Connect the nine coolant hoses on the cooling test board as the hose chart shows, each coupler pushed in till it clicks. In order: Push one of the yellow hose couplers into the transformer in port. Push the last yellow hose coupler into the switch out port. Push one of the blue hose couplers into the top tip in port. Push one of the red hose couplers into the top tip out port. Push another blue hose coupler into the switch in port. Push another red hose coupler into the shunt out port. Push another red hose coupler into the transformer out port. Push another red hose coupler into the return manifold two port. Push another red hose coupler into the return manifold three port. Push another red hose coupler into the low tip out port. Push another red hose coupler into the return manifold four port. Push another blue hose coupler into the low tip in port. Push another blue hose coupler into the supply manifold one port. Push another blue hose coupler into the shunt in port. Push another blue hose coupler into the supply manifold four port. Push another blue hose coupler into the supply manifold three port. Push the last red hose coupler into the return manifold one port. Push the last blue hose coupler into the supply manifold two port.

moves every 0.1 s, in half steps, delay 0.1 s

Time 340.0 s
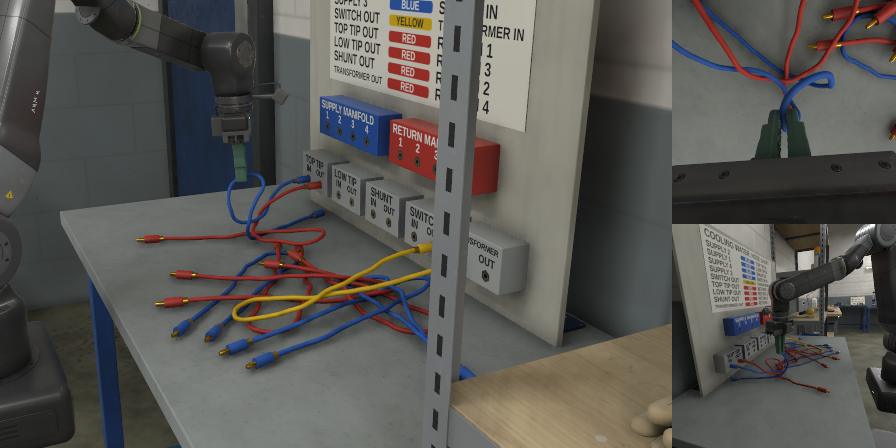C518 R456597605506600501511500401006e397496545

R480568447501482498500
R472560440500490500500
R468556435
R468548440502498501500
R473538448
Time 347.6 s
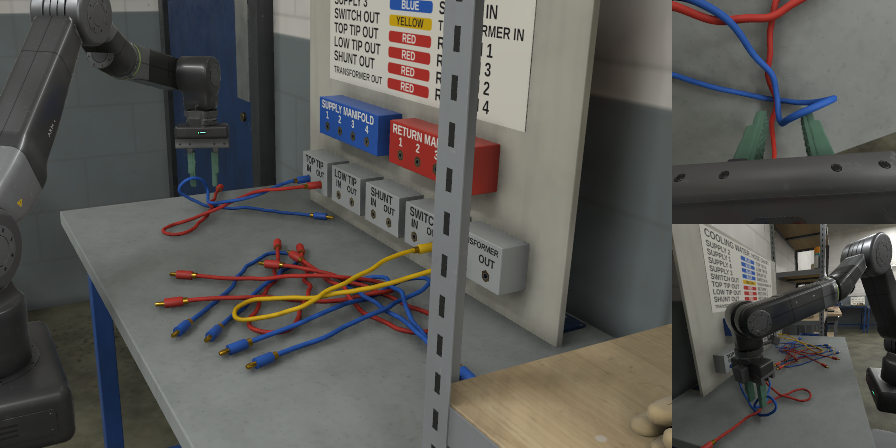C518 R430609654501600494401500486034e392517579

R499428502
R497450501
R498474499
R499490497
hold
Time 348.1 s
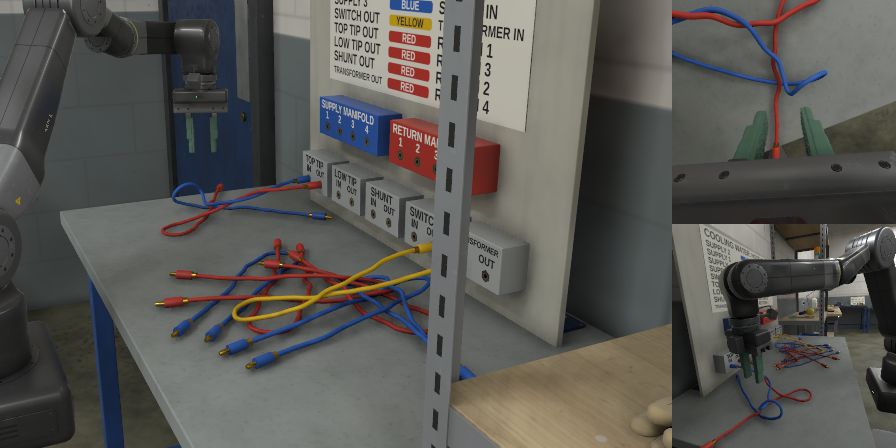C518 R430593655501600493401500486034e391514576

hold
R500498474498504499491
R502498447496508499500
R502496415496512499500
R502498393494514500500
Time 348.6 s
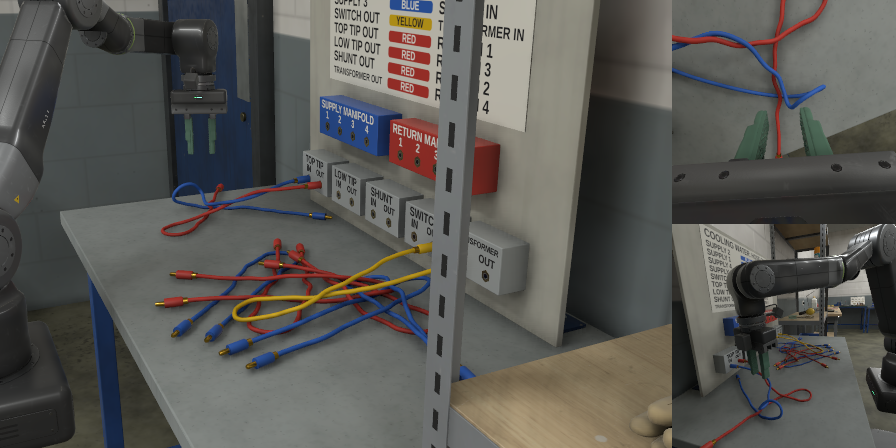C518 R430593647501600492400500491026e390511573

R505498379491516501500
R508498376491516501500
R515498377491518501500
R523498378489518500500
R533498380489518500500
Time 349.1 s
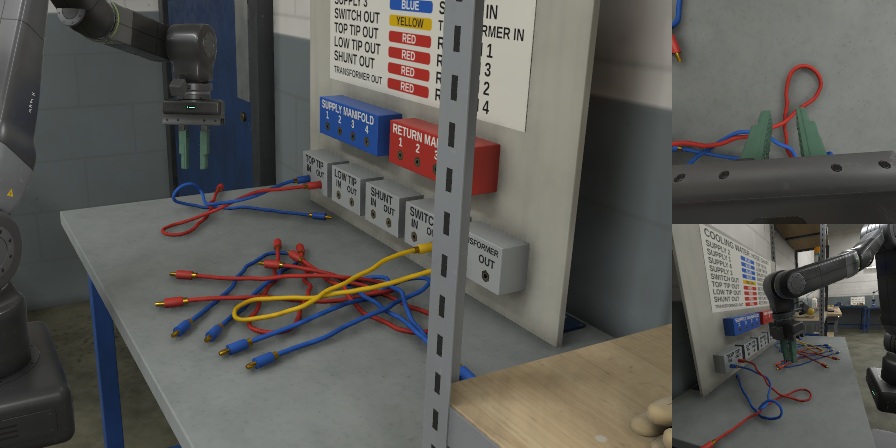C518 R433593614499599484400500507025e389498553

R541498381489518500500
R547498383491520501500
R548498384490520503500
R548498384488518502500
R548498386488518502500
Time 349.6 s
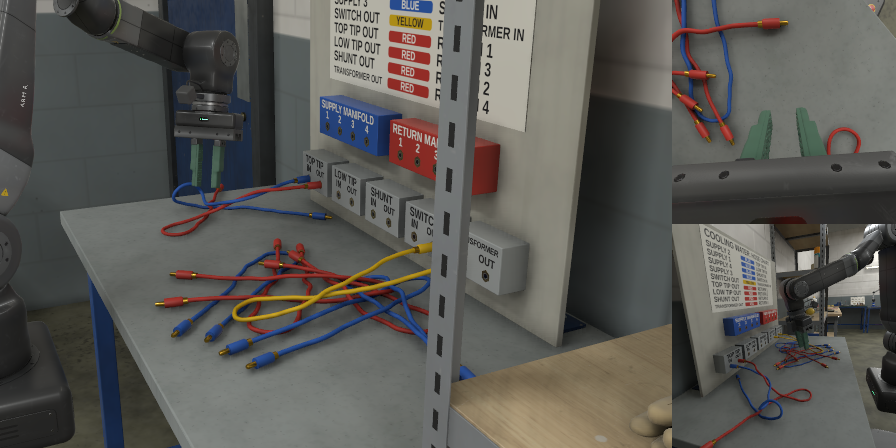C518 R444593582494597476403500525025e392492538

R548498384490518503500
R548498384490518503500
R548498384490520503500
R548498384490520503500
R548498384490518503500
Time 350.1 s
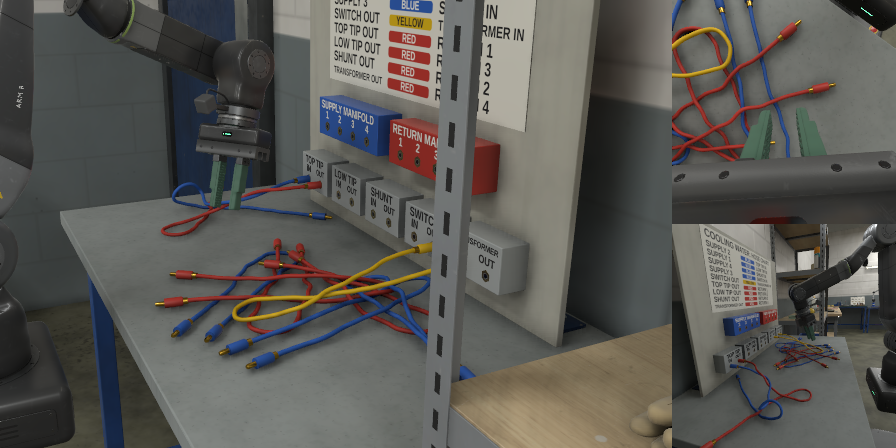C518 R457592550486594470409499542025e396490528

R548500386490518503500
R548504386490518504500
R546510385490518504500
R543522386491518505500
R541530387491518505500
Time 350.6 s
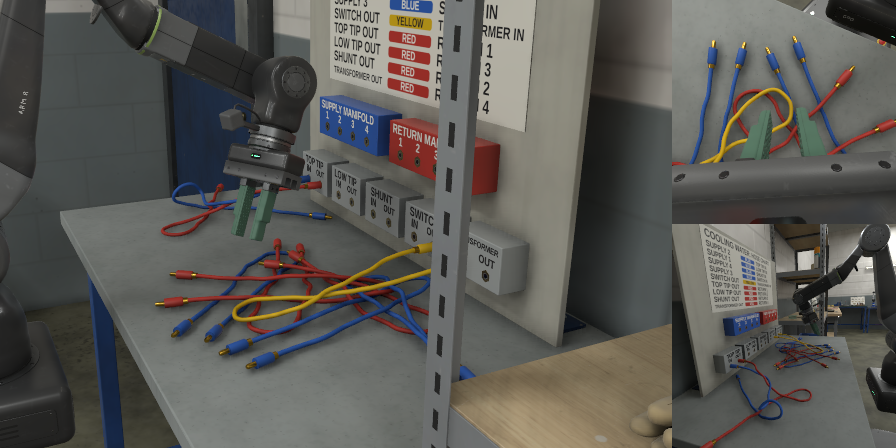C518 R469594518476591467419500558025e406491521

R538540388491516505500
R534548393492516503500
R532554399492514503500
R525556409494512504500
R514552437497508503500
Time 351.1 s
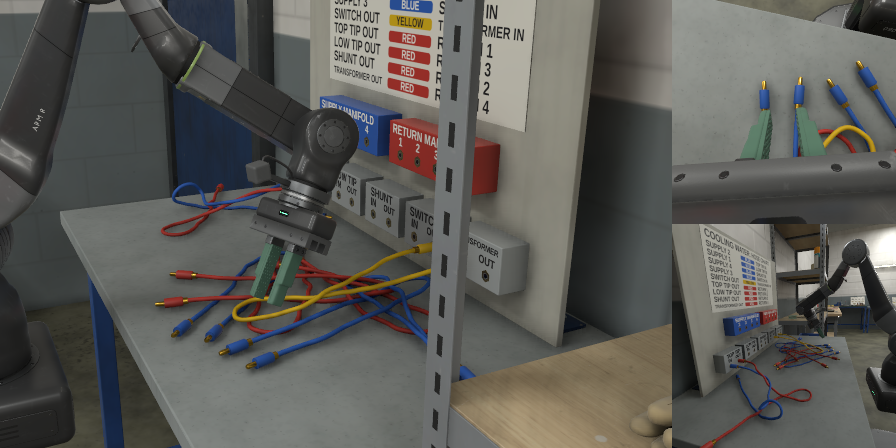C518 R479607489466587466429499570025e424498514

R505542465497504501500
R501522486
R500506496
R497500501499500497500
hold
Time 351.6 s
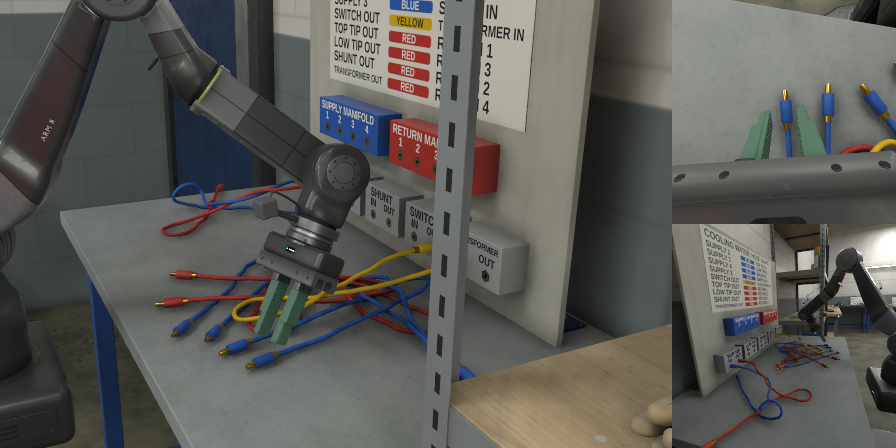C518 R480615482464587466431500572025e433503510

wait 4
R497498501
hold
hold
R492512499503500497500
R489526496507500492500
R490530494507500494500
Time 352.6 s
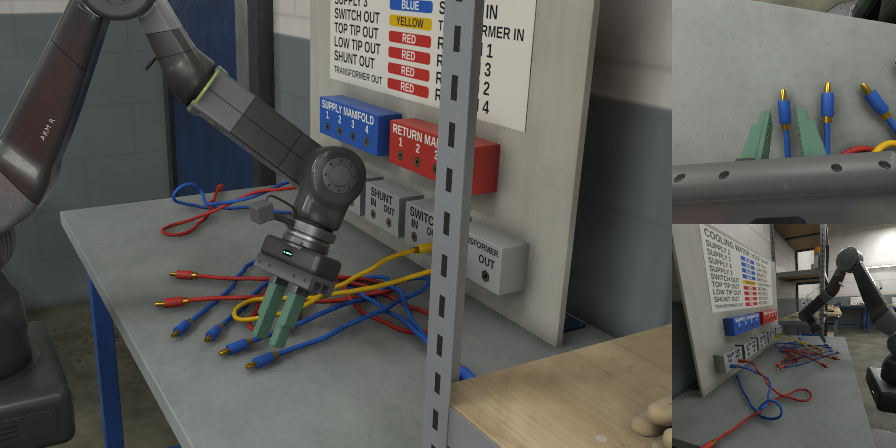C518 R479617482465588467431500572025e432503510

R491526494503500497500
R494520498
R496510499
hold
R496500499
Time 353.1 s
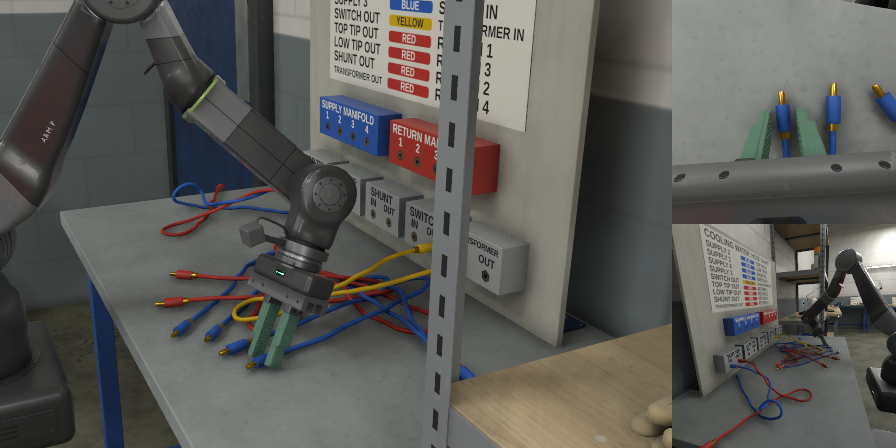C518 R478623481467589469431500572025e434504509

hold
R497498501
hold
hold
R498498499500500500475
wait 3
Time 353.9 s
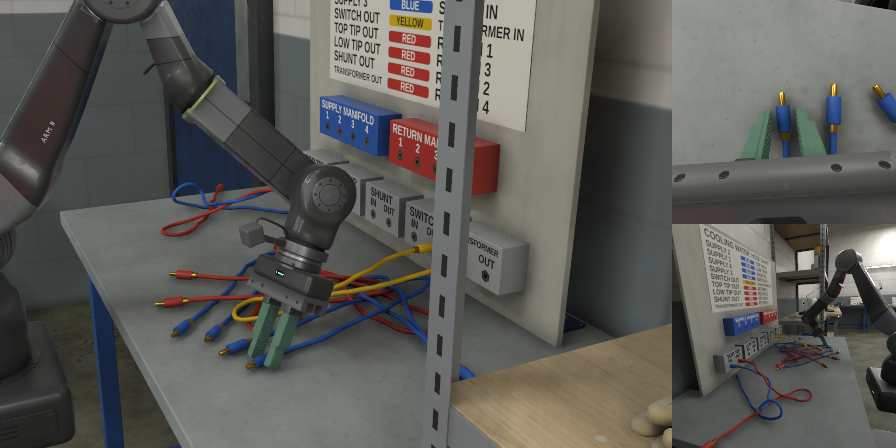C518 R478623480467589469431500572019e434504509

hold
hold
R499486504500498500500
R503462508500494500500
R510436519501482498500
R517414533500462500500
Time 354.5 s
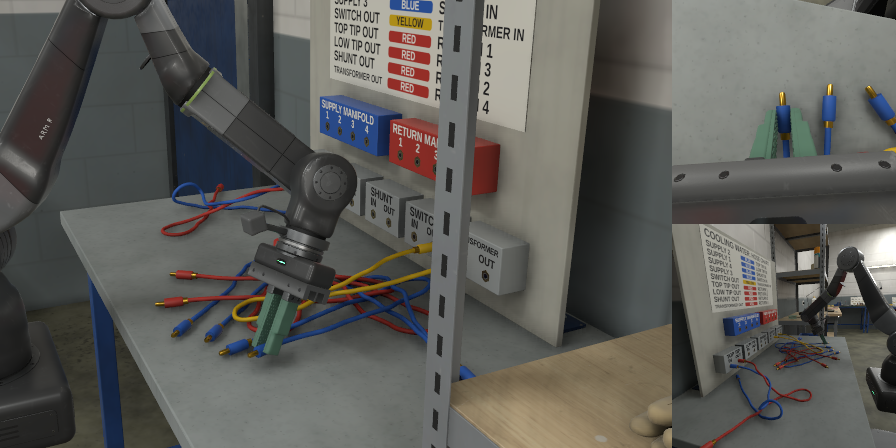C518 R479617482469589468428500570013e432502509

R523406546500444500500
R523412550500434500500
R515430549500428500500
R509452547500424500500
R504470545501424498500
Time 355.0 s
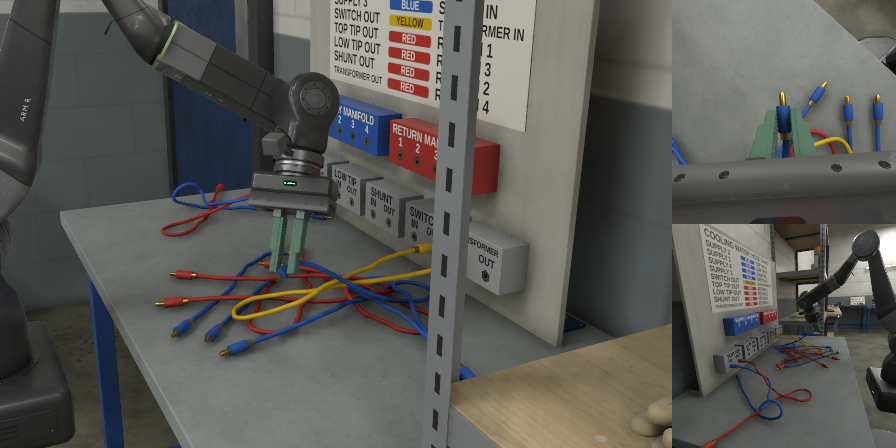C518 R484595494492589456402500517013e414493515

R501482541501424498500
R497490540500424500500
R497496540502424501500
R495498539502424501500
R493498538502424501500
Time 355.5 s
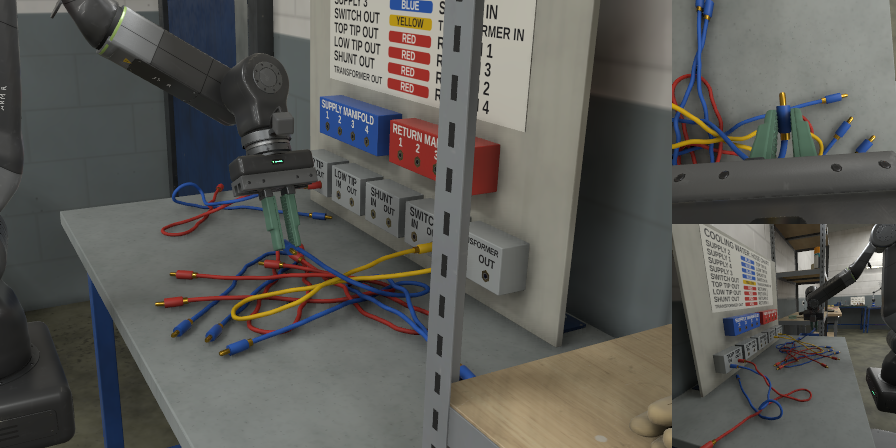C518 R485592506524589462416500446013e398488514

R496500542502422501500
R502500544502422501500
R513502548502424501500
R524508555502424501500
R541512564500426500500
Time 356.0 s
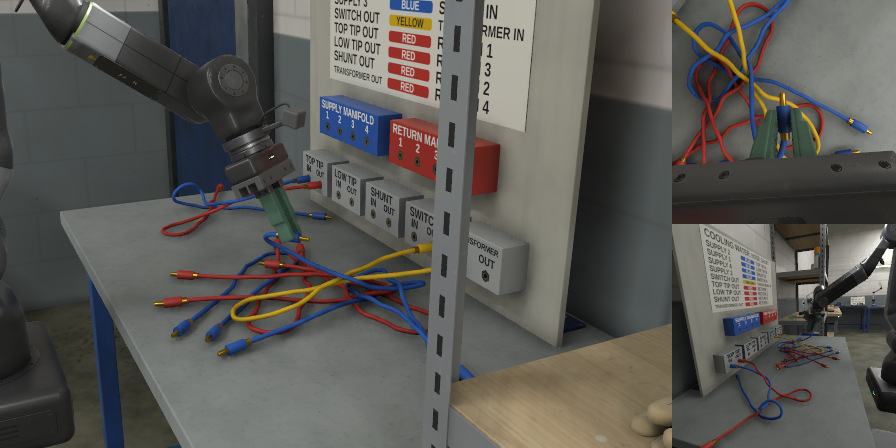C518 R486592518543590488474500403014e389486511

R560518571500430500500
R576524575500438500500
R584526574500446500500
R586526571502456501500
R586528564503464499500
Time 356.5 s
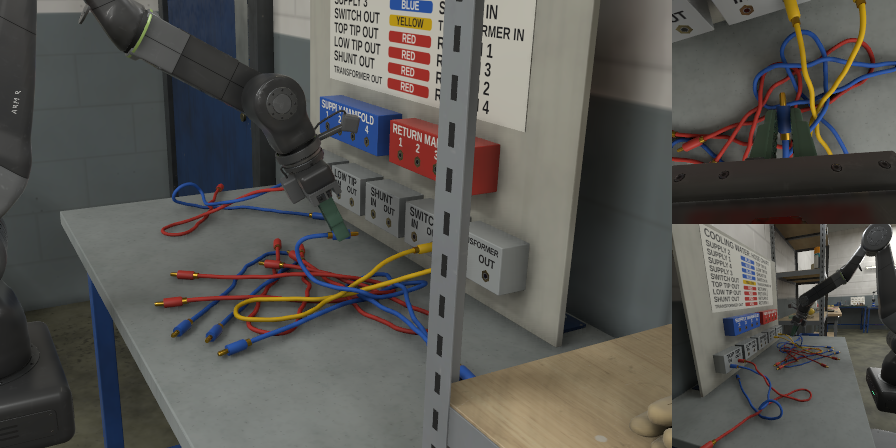C518 R506599538541590514532500405014e405490517

R576528552501474498500
R557522536
R533512520501496498500
R512502507
hold
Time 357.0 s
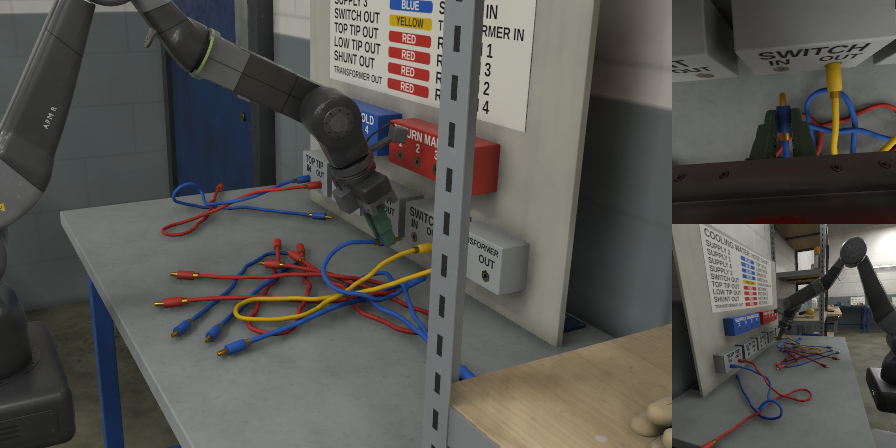C518 R522605549539590521547500412014e423499524

R498498499
hold
hold
R509500506499500502500
R519500512499500504500
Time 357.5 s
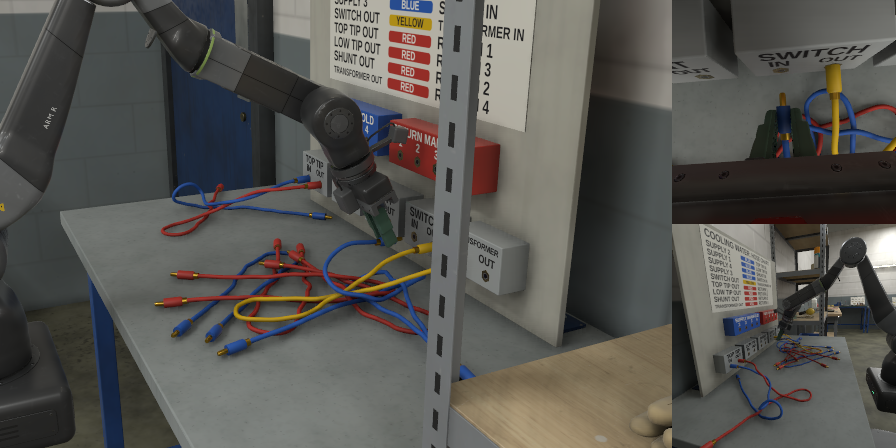C518 R522604549539590521547500412013e423500524

R523500513
R520498510
R522496511
R526498515
R529500518501502496500
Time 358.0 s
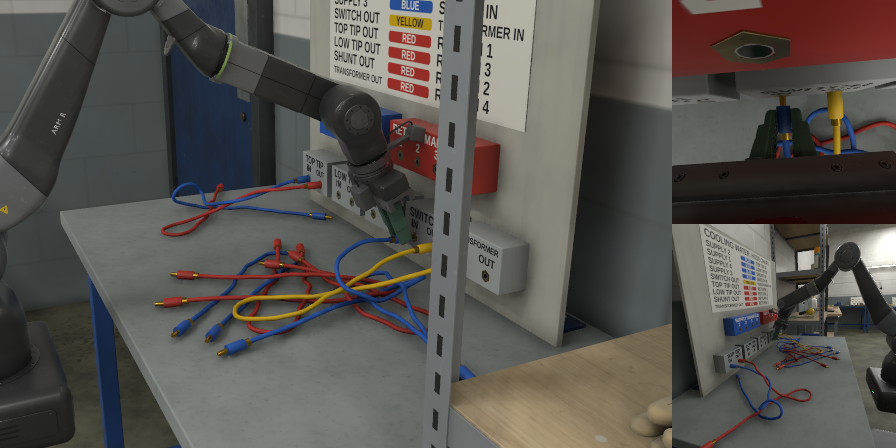C518 R529604552537591520547500412013e428503526

R529500518503502493500
R514500508504500495500
R500500500503500499500
R496500499
hold
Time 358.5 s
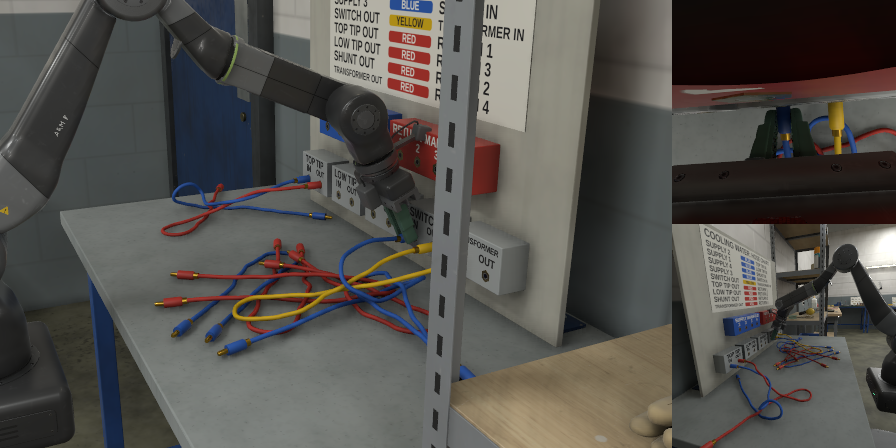C518 R531605553538591520546500411013e430504527

R497500501500500500500
hold
R497500501500500500516
hold
hold
hold
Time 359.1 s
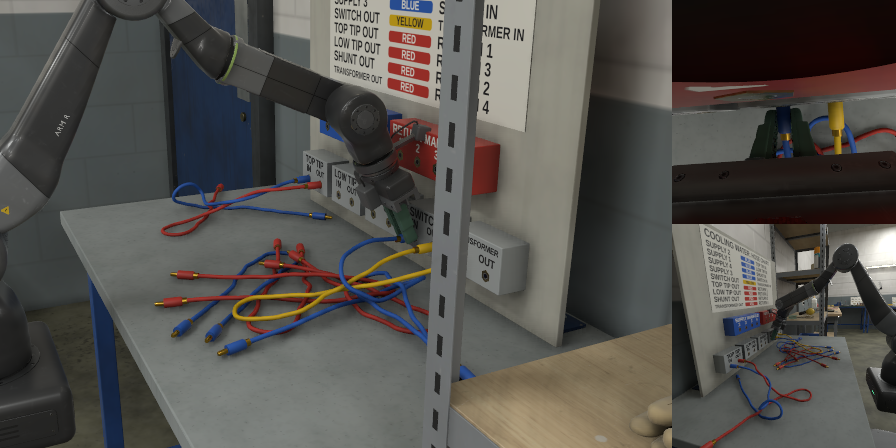C518 R531605553538590520546500411017e430504527

R496494499
R487474495500496500500
R477448493500490500500
R464418494501472498500
R451402498501452496500
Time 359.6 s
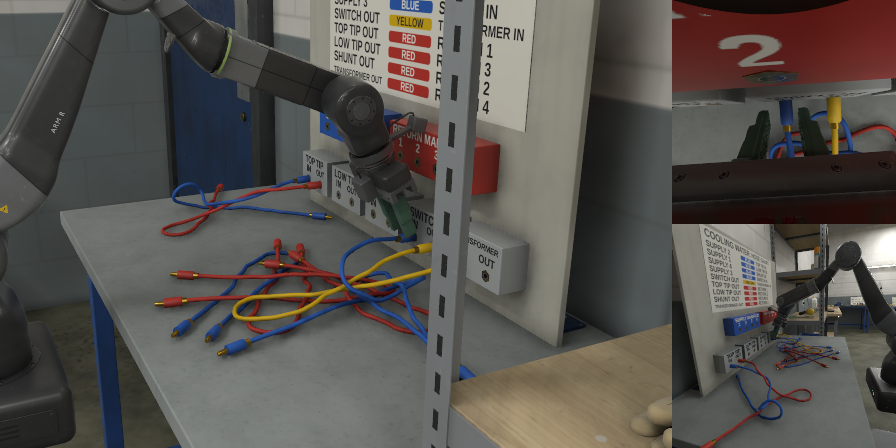C518 R528599552537590521549500413029e426501525

R447410505503436497500
R446430511503426499500
R446452511503422499500
R444468510504420500500
R444482510504420500500
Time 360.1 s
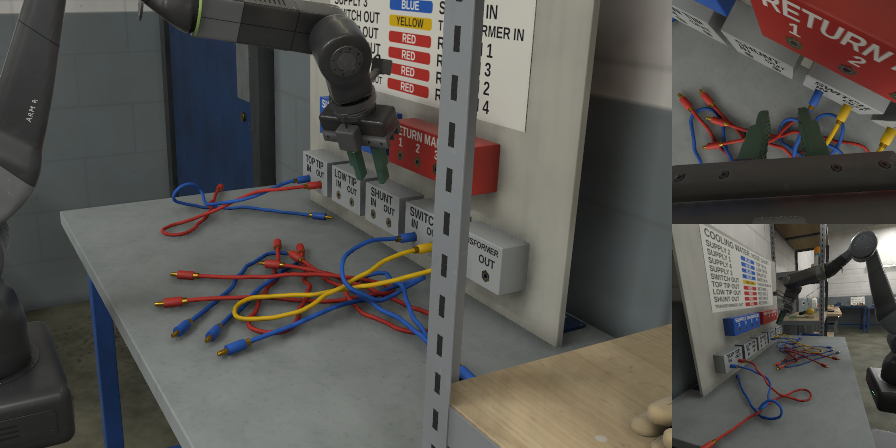C518 R514578554520589541590500457029e415494518

R446492511504422500500
R445498513504422501500
R444500510504420501500
R444506510504420501500
R444512510503422503500
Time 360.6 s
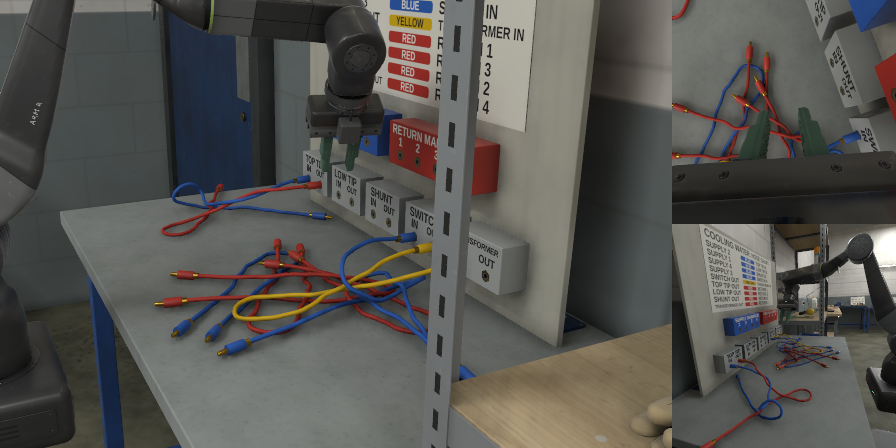C518 R499576557485587547595500530029e419496518

R444524510503422503500
R444542510503424503500
R446570511502426505500
R451594510500430504500
R458608509501440503500
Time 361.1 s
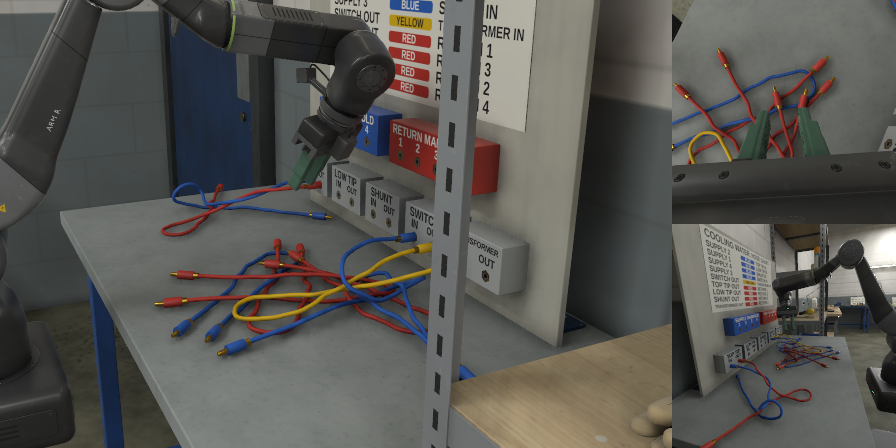C518 R485586560454585526550500587029e426502526

R463606507501452503500
R471586503500470500500
R482558502500484500500
R492528499
hold
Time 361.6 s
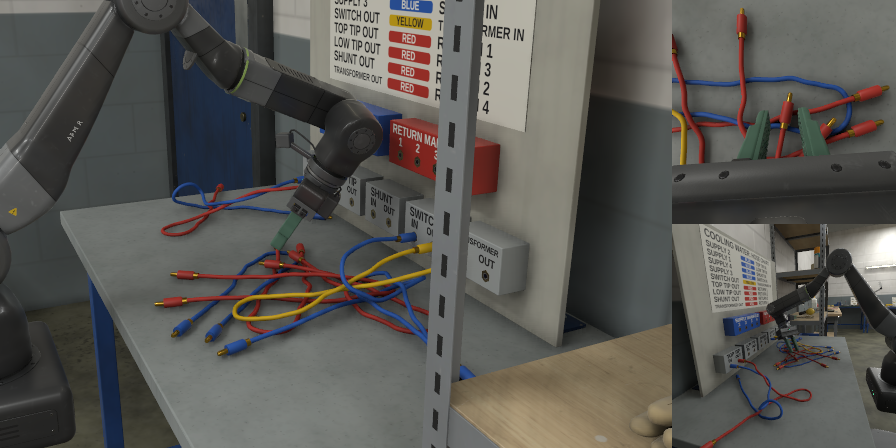C518 R476611562446584507513500599029e434510536

hold
hold
R495512502
R490526504
R490532504
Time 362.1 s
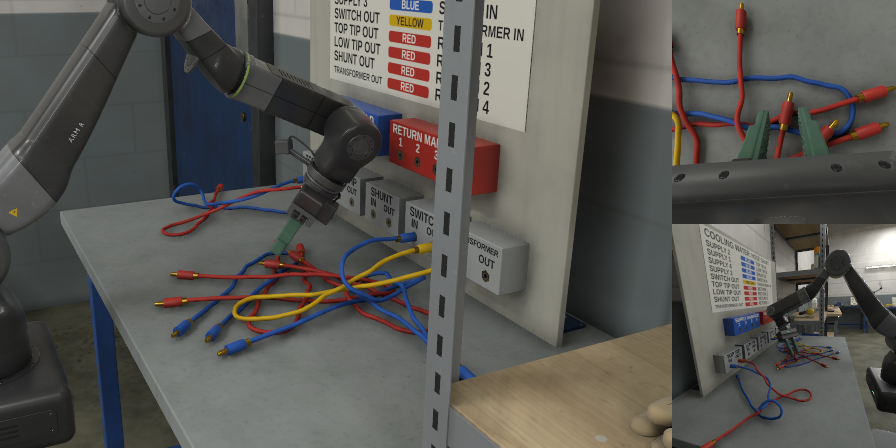C518 R476614562446584506512500599029e434510537

R493528501
R494520500
R496510500
hold
hold
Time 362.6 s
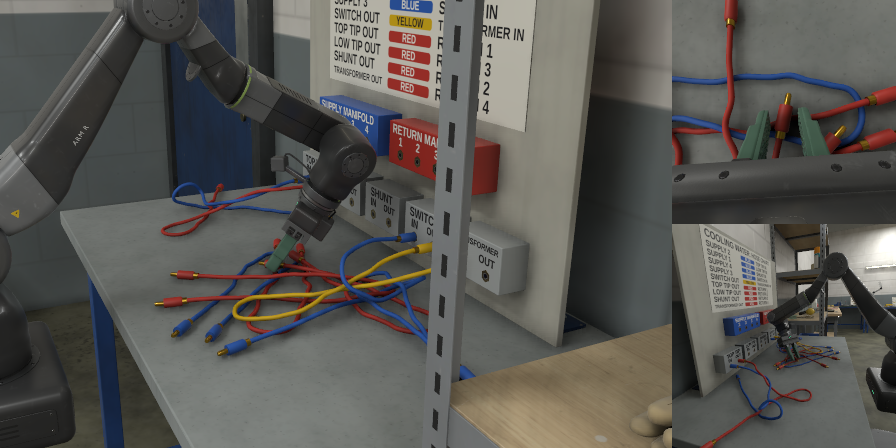C518 R474621563446584506512500599029e436512539

hold
R498500499500500500471
hold
hold
hold
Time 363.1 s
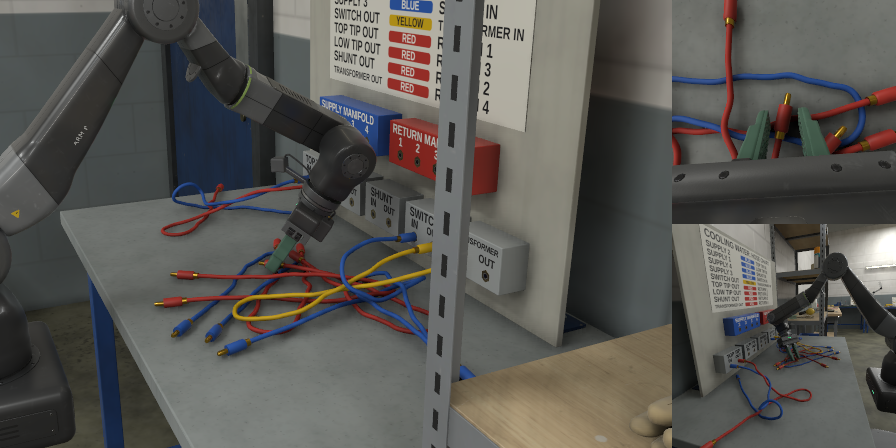C518 R474621563446584506512500599029e436513539

hold
hold
R501484498
R501462496501504498500
R495436491501512498500
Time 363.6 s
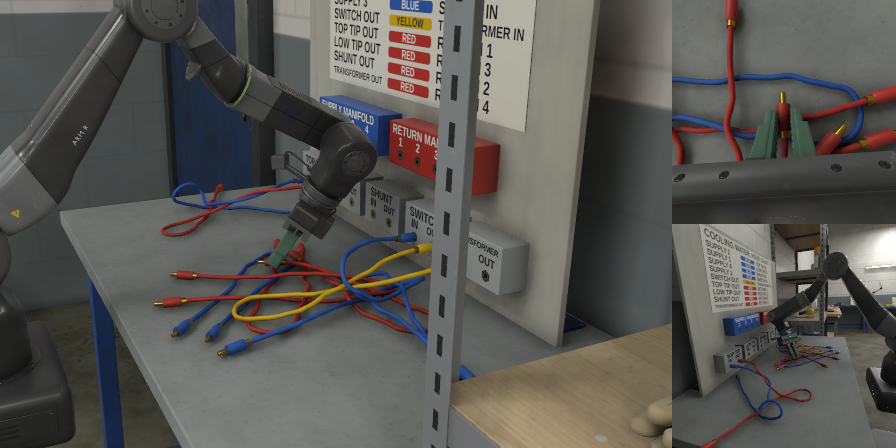C518 R474618563446584507513500599013e436512538

R485410483500524500500
R477396478499536502500
R470394473501546503500
R468404472502556501500
R474418473500566500500
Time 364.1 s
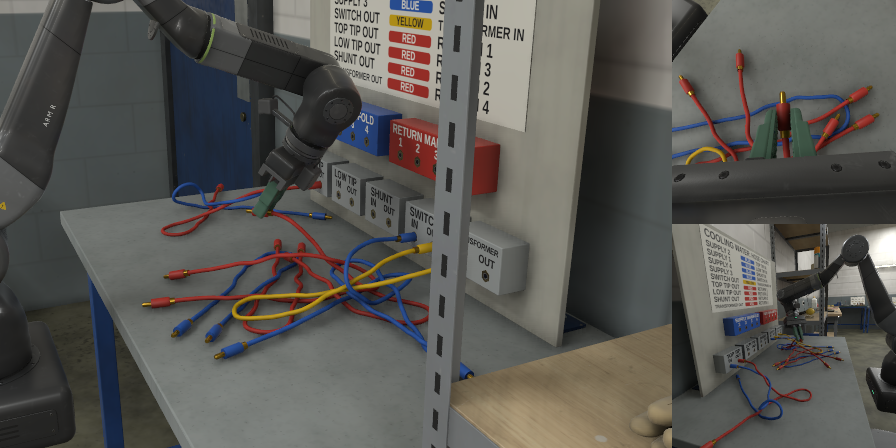C518 R469593557451584524544500590013e421499526

R484438476499572502500
R492460482499574502500
R498476484500576500500
R501488486501576498500
R503494486500574500500
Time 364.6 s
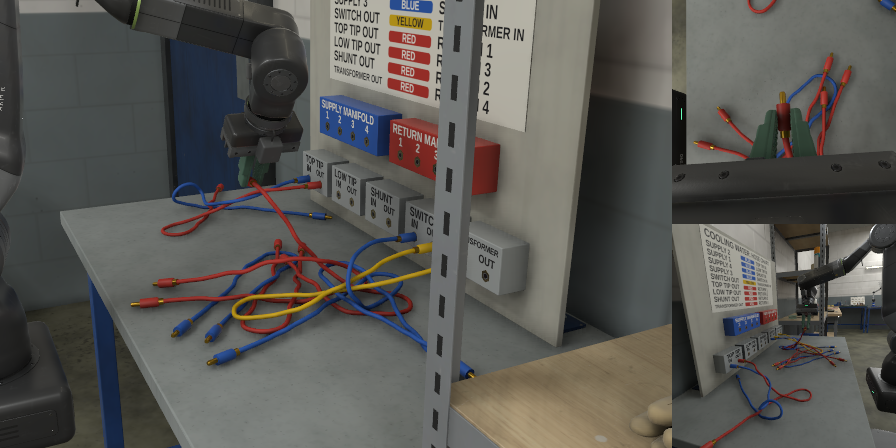C518 R466581552478583551592500539013e399488512

R505498487500574500500
R511500489498576499500
R516504493498576499500
R530514501500576500500
R546524508500576500500
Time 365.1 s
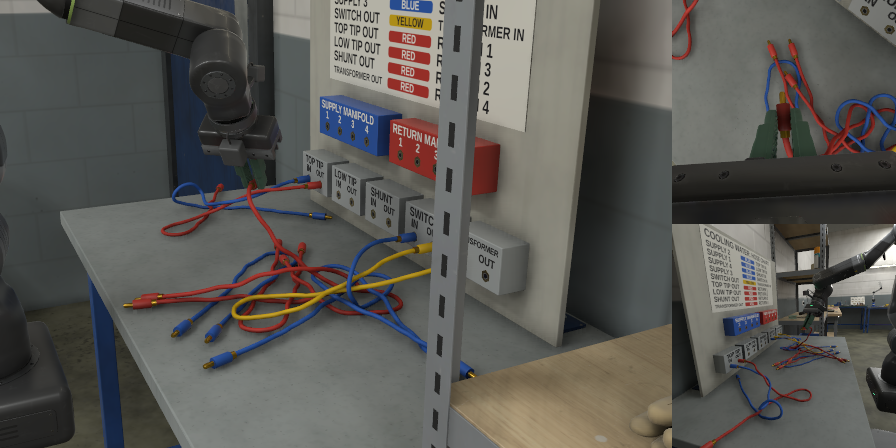C518 R470582549517583552595500468013e381485507

R565534520498568499500
R582544533499558497500
R591552541501548498500
R593556541500540500500
R593554543498534499500
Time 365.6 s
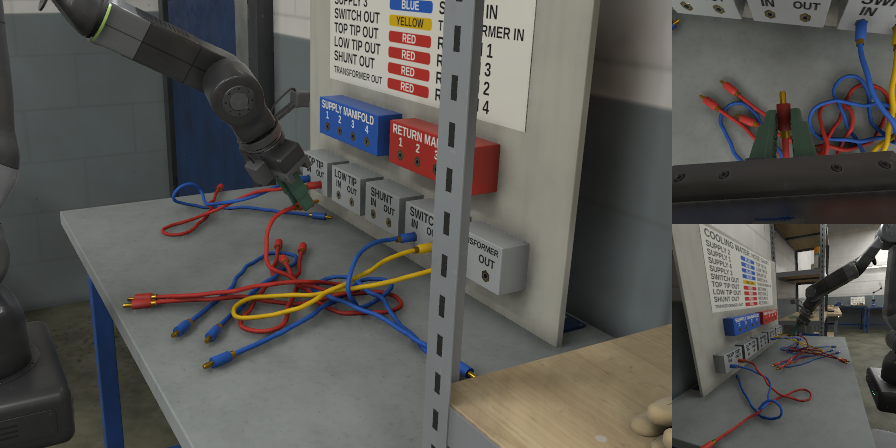C518 R491593556543583535562501422013e392487514

R590550544499528497500
R579542540501518498500
R560530528501508498500
R536516517
R514506508498500499500
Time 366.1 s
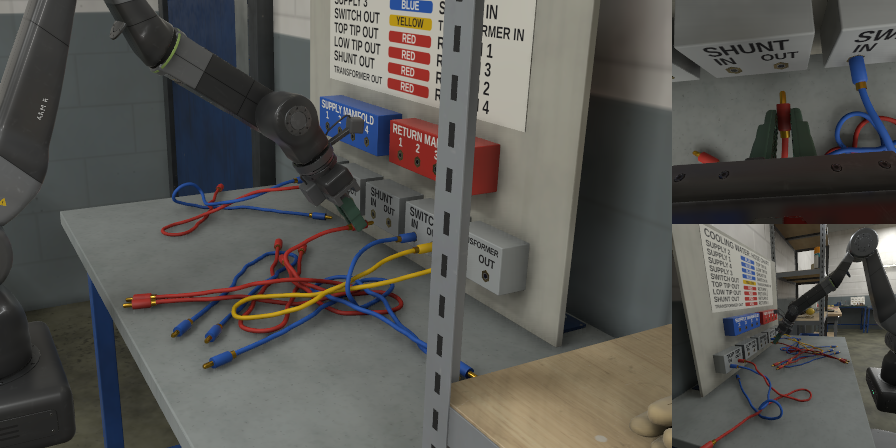C518 R512604566549583526546501411013e414496529

hold
hold
hold
hold
hold
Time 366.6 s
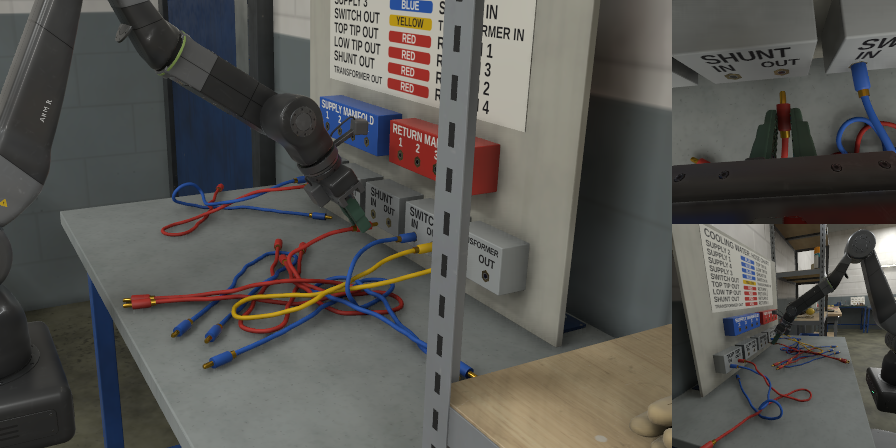C518 R513604567549583526546500411013e416497530

hold
R509498504499500504500
R519498507496500509500
R522500511
R520498510
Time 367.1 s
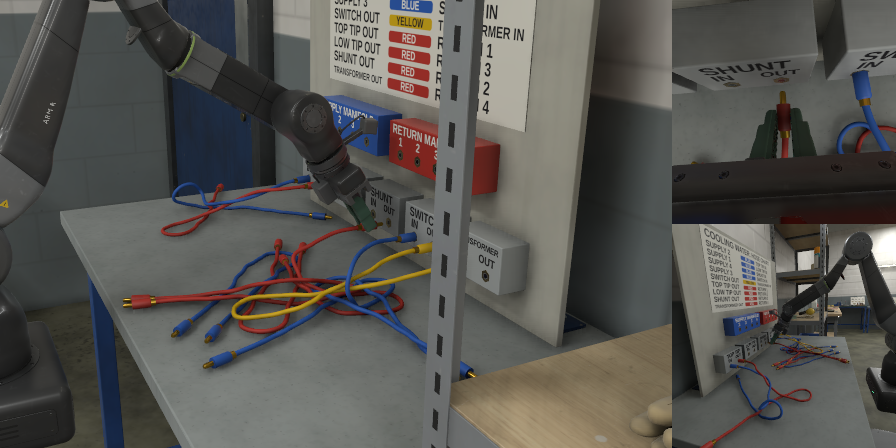C518 R516605568546586524546501411013e418498531

R522498511
R527496513
R530498516501500496500
R530498516503500493500
R514498508502500494500
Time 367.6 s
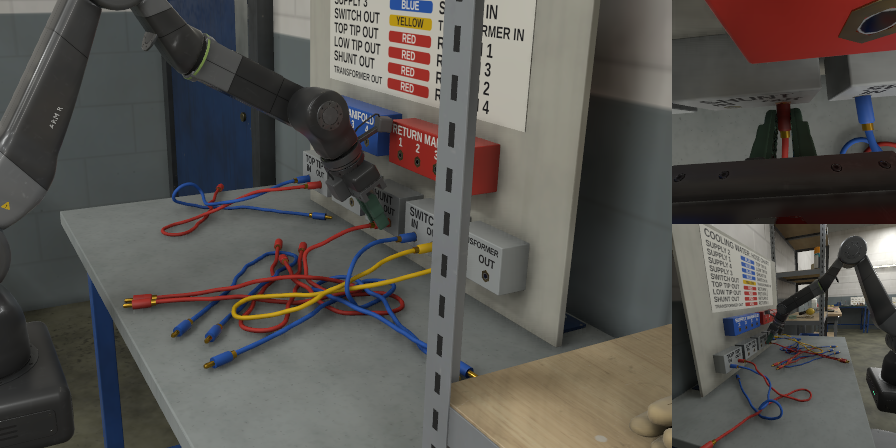C518 R521605571545586524546500411014e422501533

R500498500501498498500
R496498499
R496498499501500498500
hold
hold
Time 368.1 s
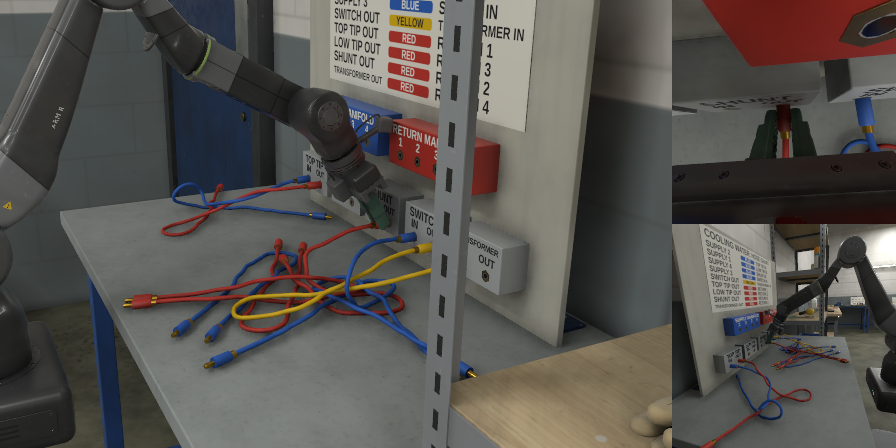C518 R521605571546586524546500411013e422501533

hold
hold
hold
R496498499
hold
hold
R496498499500500500512
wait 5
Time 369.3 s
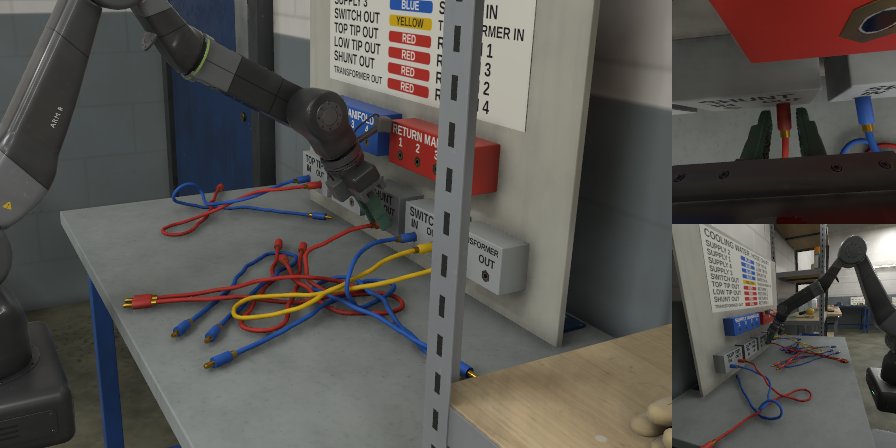C518 R520604571546586524546500411025e422501533

R493486497500498500500
R482464491500496500500
R464436488499484502500
R445412491499464504500
R431404494497444503500
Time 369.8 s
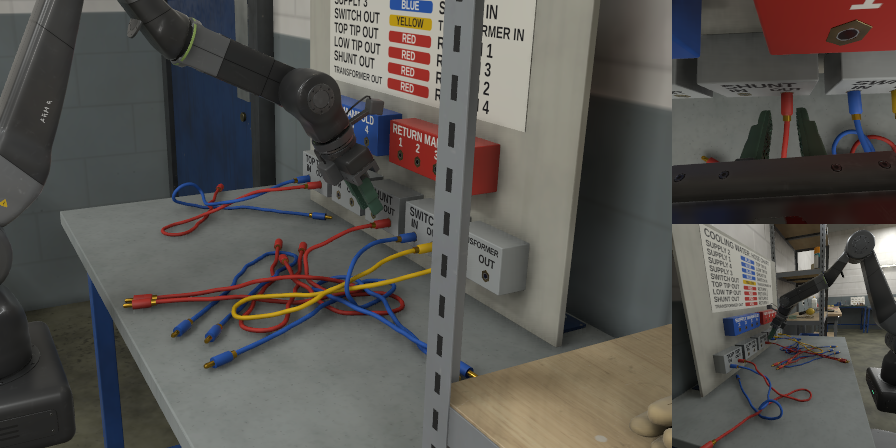C518 R515594569542586528555500416025e416497529

R422408495496430505500
R417434497493422506500
R417480497494420504500
R421532499494424504500
R425578498492428503500
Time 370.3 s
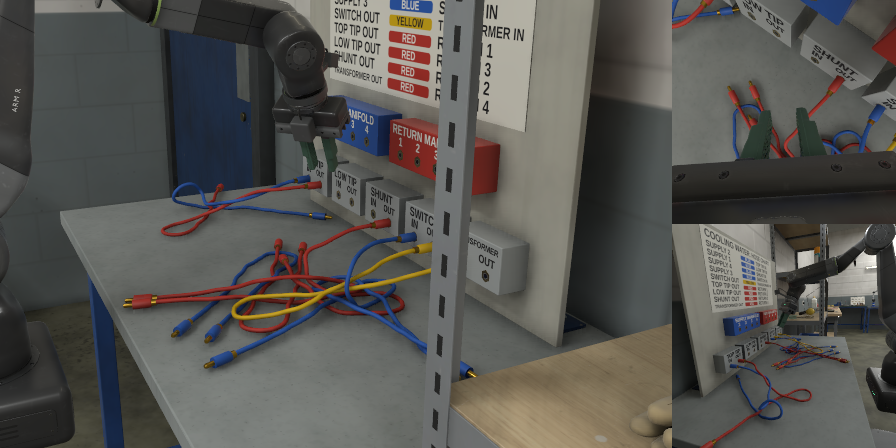C518 R494580568515589543595499469025e403490519

R432604499493436501500
R440610500496444500500
R452594502497458501500
R471570503497476501500
R486542503498488499500
